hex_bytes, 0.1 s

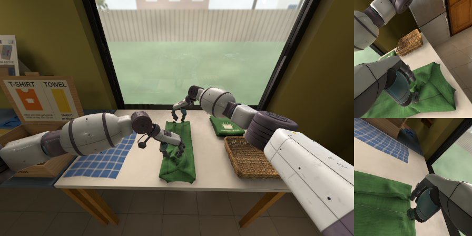R 18 522 738, 4 100 4, -92 2 39, 28, tips 22 34 154, 30 82 155, 6 83 155. L -21 514 399, 5 100 0, -98 5 -18, 35, tips 22 -30 153, 30 -86 155, 6 -85 155. Base. Head 0 35. Camera 581, 0 57 82, 100 0 0

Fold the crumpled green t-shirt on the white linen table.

8227B27827FF803844C2F8008008008008008008008008007FC86079A7E9802780B3D800800800800800800800800800800800800800800
